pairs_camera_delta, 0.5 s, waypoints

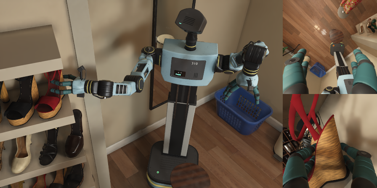R -373 -48 1218, -99 -11 11, 14 -37 92, 47, tips 19 -32 130, 19 31 131, -19 41 131, -19 -40 131. L 435 12 1202, -1 75 66, -98 -13 13, 112, tips 19 66 131, 19 -66 131, -19 -66 131, -19 66 131. Camera 2304, 1 -75 -66

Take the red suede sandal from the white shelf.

R: position x=+4 y=-7 z=-8 rotation rx=-0.1 ry=-0.1 rz=+0.0 grip=-15 thumb thumb_x=+0 thumb_y=+28 thumb_z=-9 index index_x=+0 index_y=-36 index_z=-15 middle middle_x=+0 middle_y=-45 middle_z=-15 ring ring_x=+0 ring_y=+44 ring_z=-14 | L: position x=-1 y=+0 z=+0 rotation rx=-0.1 ry=+0.0 rz=+0.0
